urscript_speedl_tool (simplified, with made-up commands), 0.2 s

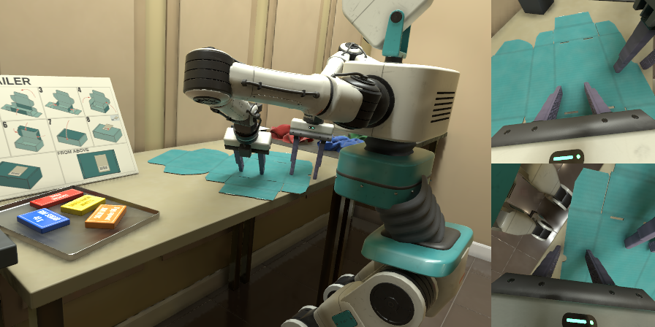R 210 320 1119, -6 100 2, -97 -6 22, 63. L 43 315 1110, 15 75 64, 97 1 -23, 56. Base. Camera 334, 2 26 97, 100 -8 0

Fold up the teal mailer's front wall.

right: speedl(in_tool([-0.003, 0.023, -0.023, 0.00, 0.00, 0.00]), a=5)
right: rq_move(133)
left: speedl(in_tool([0.000, 0.000, 0.000, 0.00, 0.00, 0.00]), a=5)
left: rq_move(144)
set_base([0.000, 0.000, 0.00])
